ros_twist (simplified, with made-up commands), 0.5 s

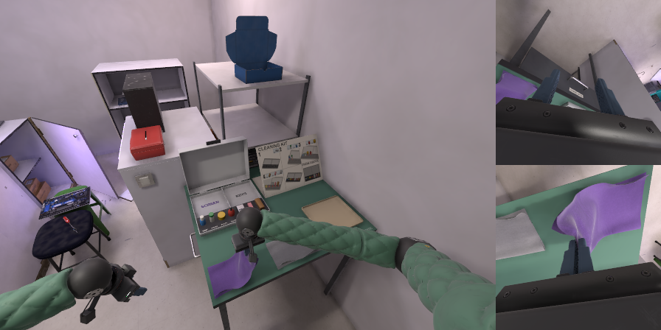R 545 -83 123, 6 2 -100, -21 98 1, 3. L 486 304 141, 28 -12 -95, 67 73 11, 60. Base. Head -10 37. Camera 146 -12 855, 78 -14 -61, -17 -98 0

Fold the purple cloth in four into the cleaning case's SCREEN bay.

right_twist: {linear: {x: 0.001, y: 0.011, z: 0.063}, angular: {x: 0.00, y: -0.03, z: 0.00}}
right_gripper: {position: 0.000}
left_twist: {linear: {x: 0.000, y: -0.001, z: 0.000}, angular: {x: 0.00, y: 0.00, z: 0.00}}
left_gripper: {position: 0.060}
cmd_vel: {linear: {x: 0.000, y: 0.000}, angular: {z: 0.000}}
head: {pan: 0.00, tilt: 0.00}
